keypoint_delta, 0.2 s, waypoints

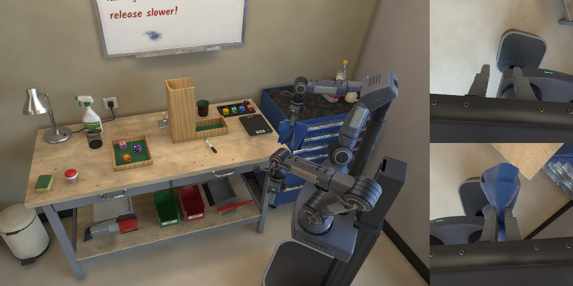R 444 992 1403, 1 100 0, 47 0 88, 10. L 274 1043 915, 0 100 0, 34 0 94, 36. Base. Camera 1435, 2 63 77, 100 -3 0

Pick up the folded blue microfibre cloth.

R500500500502500504498500496 L500500500 B500500500
